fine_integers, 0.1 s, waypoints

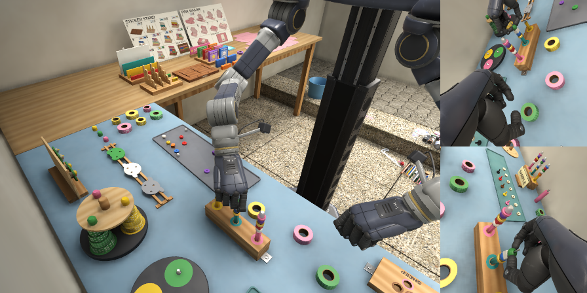R 587 68 919, 1 3 -100, 55 84 3, 4, tips 18 33 107, 19 59 108, 7 45 66, -10 41 59, -22 41 54. L 472 320 942, 1 -2 -100, -66 75 -2, 9, tips 17 -30 107, 18 -64 108, 6 -44 74, -10 -40 66, -21 -39 59. Base. Camera 907 356 1444, -53 -58 -62, -74 67 0
58658,6837,91938,-8990,-30095,-494,374,1775,3282,10672,1917,5860,10816,678,4451,6622,-978,4136,5909,-2161,4061,5367,47185,31997,94179,-11110,29312,-375,933,1742,-2966,10666,1794,-6423,10771,580,-4375,7393,-950,-4016,6560,-2140,-3870,5941,0,0,0

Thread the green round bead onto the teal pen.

58641,6782,91929,-8989,-30096,-494,150,1784,3420,10505,1917,5710,10766,680,4452,6613,-993,4069,5955,-2048,4041,5454,47190,31976,94182,-11155,29240,-398,911,1743,-2974,10670,1760,-6393,10775,671,-4405,7313,-953,-4007,6559,-2078,-3910,5905,-20,15,-3
